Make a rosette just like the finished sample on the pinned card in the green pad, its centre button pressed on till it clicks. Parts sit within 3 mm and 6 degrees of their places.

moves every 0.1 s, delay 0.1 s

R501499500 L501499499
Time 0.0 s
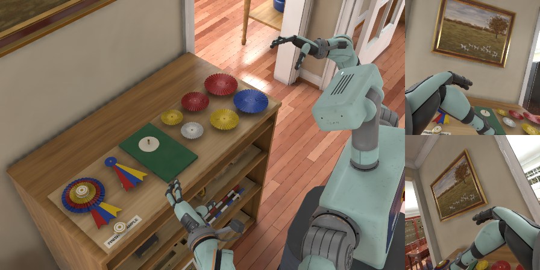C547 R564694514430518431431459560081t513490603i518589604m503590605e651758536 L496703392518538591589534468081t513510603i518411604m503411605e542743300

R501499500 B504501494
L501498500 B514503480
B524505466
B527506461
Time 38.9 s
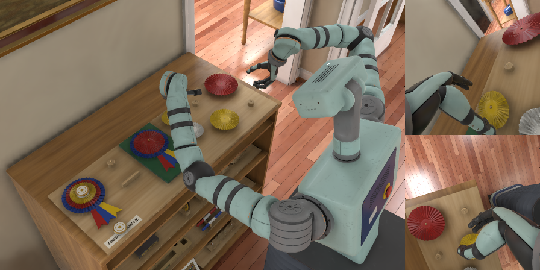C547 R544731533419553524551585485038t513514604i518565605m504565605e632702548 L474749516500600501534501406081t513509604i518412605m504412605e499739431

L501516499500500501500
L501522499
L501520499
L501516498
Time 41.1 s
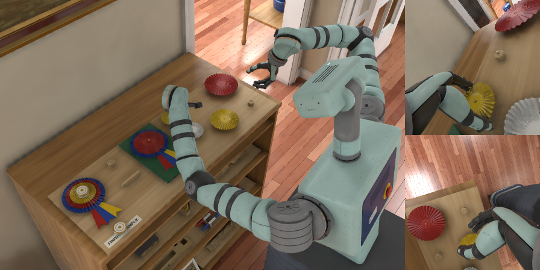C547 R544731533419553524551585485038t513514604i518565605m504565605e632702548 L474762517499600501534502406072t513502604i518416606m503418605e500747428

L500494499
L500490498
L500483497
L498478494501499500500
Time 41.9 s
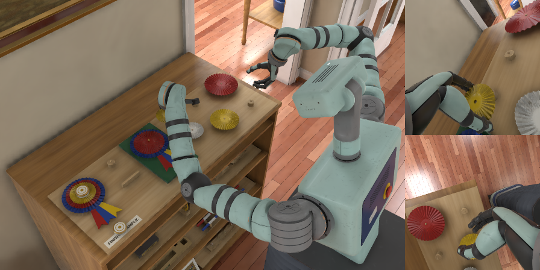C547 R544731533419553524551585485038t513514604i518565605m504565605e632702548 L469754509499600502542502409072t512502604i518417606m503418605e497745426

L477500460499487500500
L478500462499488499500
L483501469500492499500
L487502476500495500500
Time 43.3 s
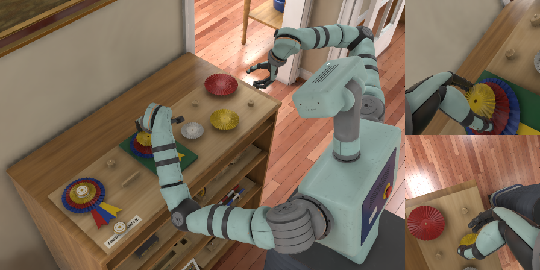C547 R544731533419553524551585485038t513514604i518565605m504565605e632702548 L456756486500600503560502420072t513502604i518417606m503418605e491753409

L500505498504500496500t499487501
L501506499
L501504499
L501502499
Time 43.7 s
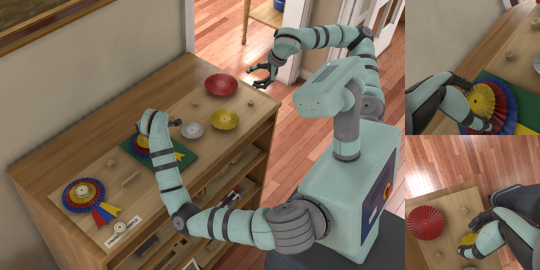C547 R543731533419553524551585485038t513514604i518565605m504565605e632702548 L456759487504600507560503420072t512502604i518417606m503418605e491756407

hold
hold
Lt501491501i499503501m501503500
L500499499501500500500t500497500i500501500m500501500
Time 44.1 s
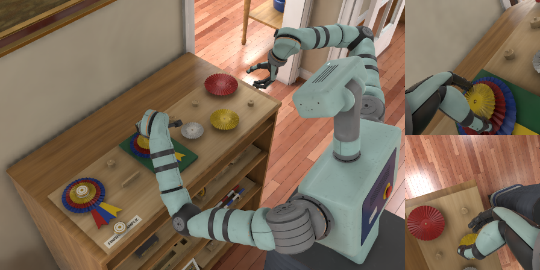C547 R544731533419553524551585485038t513514604i518565605m504565605e632702548 L456760487504600507560503420072t512502604i518417606m503418605e492756407

Lt500501500i500499500m500499500
L501498498t500501500i500499500m500499500
Lt500502500m500498500
Lt500502500m500498500
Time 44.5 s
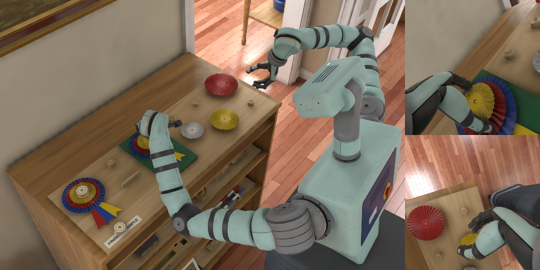C547 R544731533419553524551585485038t513514604i518565605m504565605e632702548 L456760487505600508560504420075t512504604i518415606m503417605e492756407

Lt500504500m500496500
hold
hold
hold
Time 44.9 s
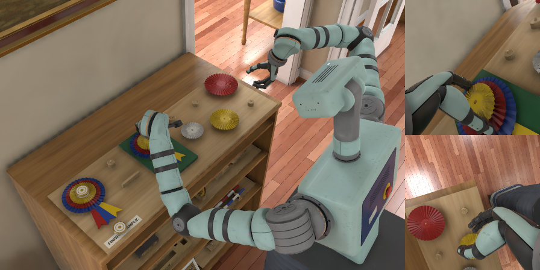C547 R544731533419553524551585485038t513514604i518565605m504565605e632702548 L456760487504600508560504420081t512508604i518416606m503413605e492756407

hold
hold
L501497499
L501493499
L500487498
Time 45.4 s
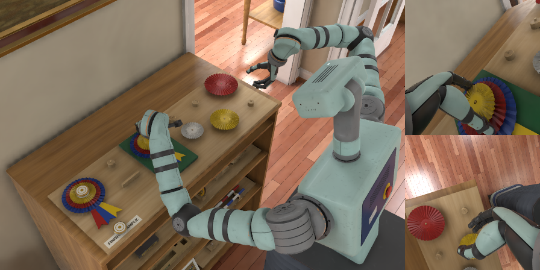C547 R543731533419553524551585485038t513514604i518565605m504565605e632702548 L456759487504600508560504420081t512508604i518416606m503413605e492756407

L500480496500499500500t500501500i500499500m500499500
L500475491501498500500i500497499
L498481480505494499500t501501500i500496499
L496490469510489498500e500516478
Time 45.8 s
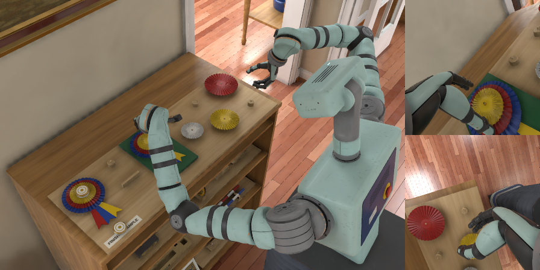C547 R544731533419553524551585485038t513514604i518565605m504565605e632702548 L456750483504599512563506423081t512509604i518413605m503412605e489754405

L495496462511486498500i500499500
L495499460511486498500
L495500460511486497500
L495500460511486497500
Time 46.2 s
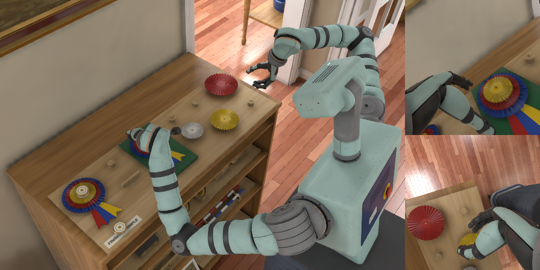C547 R543731533419553524551585485038t513514604i518565605m504565605e632702548 L454750469503596527576515437081t513509604i518413605m503412605e491761395

L496500460511485498500
L496500460511485498500e513521473
L495500459511486498500e515520475
L495500460511486497500e516519476
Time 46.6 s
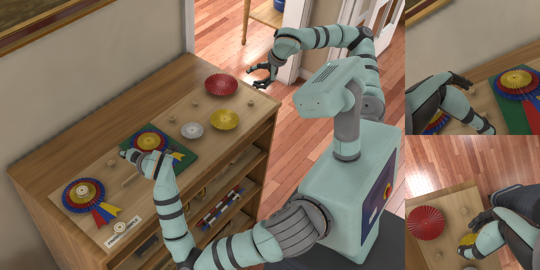C547 R544731533419553524551585485038t513514604i518565605m504565605e632702548 L452750452498590544588522459081t513509604i518413605m503412605e495770381

L495500460511486497500
L496501460511486498500
L496501461511485498500
L496501461511485498500
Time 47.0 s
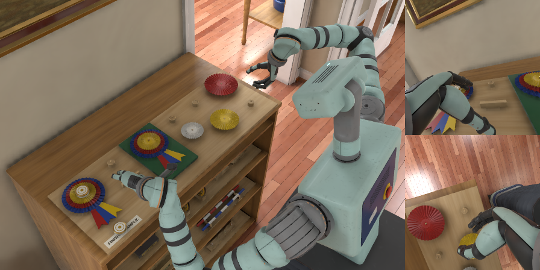C547 R543731533419553524551585485038t513514604i518565605m504565605e632702548 L450750435490581558595524483081t513509604i518413605m503412605e503778370

L496501461511486498500
L496500461511486498500e521514490
L496500461511485497500e521514493
L496501461511485497500e520512494
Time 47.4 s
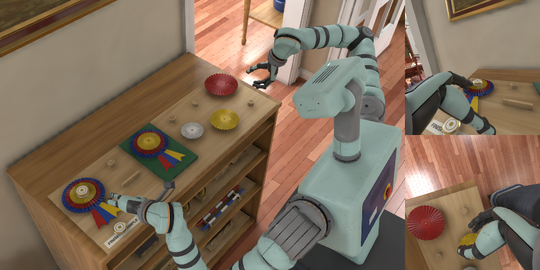C547 R543731533419553524551585485038t513514604i518565605m504565605e632702548 L448750418479571567597522507081t513509604i518413605m503412605e512784363

L496501463511486498500
L496501466510487498500
L498500475507491499500
L499500484504494500500
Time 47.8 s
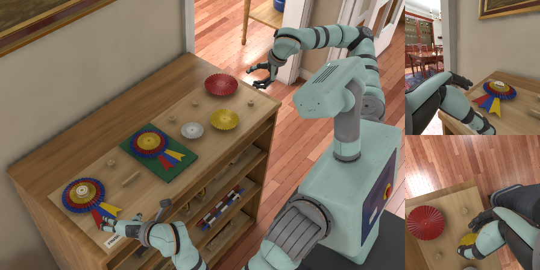C547 R543731533419553524551585485038t513514604i518565605m504565605e632702548 L446750403466560573594516530081t513509604i518413605m503412605e522789360

L500499492
hold
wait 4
L501498501
hold
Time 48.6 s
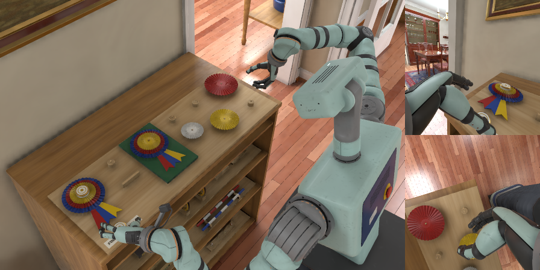C547 R543731533419553524551585485038t513514604i518565605m504565605e632702548 L446751401464559573593516533081t513509604i518413605m503412605e523790360

hold
hold
L500501500t500495501i500506500m500506500
L500504501t500490501i500512500m500512500
L499507503t500487500i500512500m500512500
